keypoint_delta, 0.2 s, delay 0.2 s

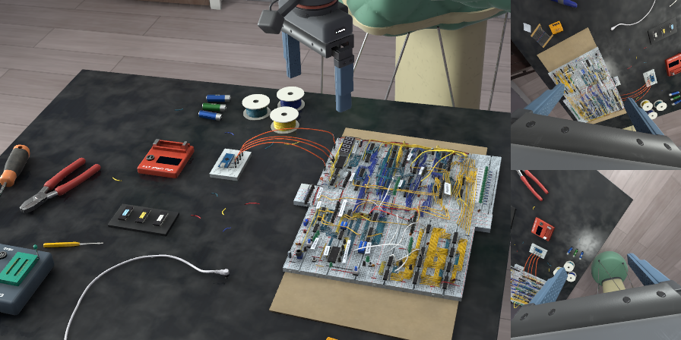R -273 592 1561, 0 100 0, -45 0 89, 110. L 40 615 1035, 0 100 0, -53 0 84, 110. Camera 919, -5 59 81, 100 8 0

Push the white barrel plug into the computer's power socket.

R499500499500499500500499500 L469542487461500459541499539
